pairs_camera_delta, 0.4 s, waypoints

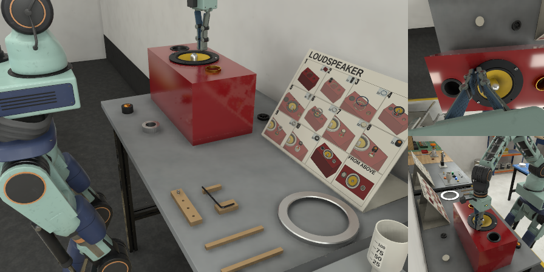R -6 -323 1291, 0 88 47, 58 38 -72, 6. Base. Camera 549, 0 -88 -47

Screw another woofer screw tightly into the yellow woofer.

position x=+0 y=+1 z=+1 rotation rx=+0.0 ry=+31.1 rz=+16.6 grip=-6 | base forward=+0 left=+0 turn_left=+0.0
